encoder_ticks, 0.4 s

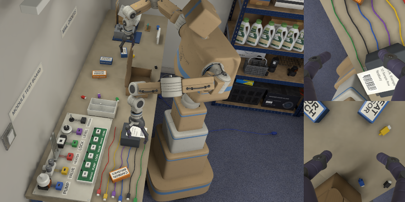R joints 112 71 -129 96 -72 -1 -95, 331 -538 138, 2 -10 -99, -88 -47 3, 76, tips 0 -46 146, 0 46 146. L joints 108 18 -133 86 -67 14 -70, 430 305 147, -2 24 -97, 71 -68 -19, 81, tips 0 49 146, 0 -48 147. Torso joints 566. Base. Camera 695 1277 1428, -23 -68 -70, -97 24 8
3326,2854,579,3136,1225,2039,967,76,0,-46,146,0,46,146,3274,2252,534,3031,1286,2207,1251,81,0,49,146,0,-48,147,566,0,0,2048

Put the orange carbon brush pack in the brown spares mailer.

3227,2850,662,3085,1314,1969,739,76,0,-47,146,0,47,147,3222,2375,591,3022,1315,2055,1024,81,0,50,147,0,-49,147,566,0,0,2048
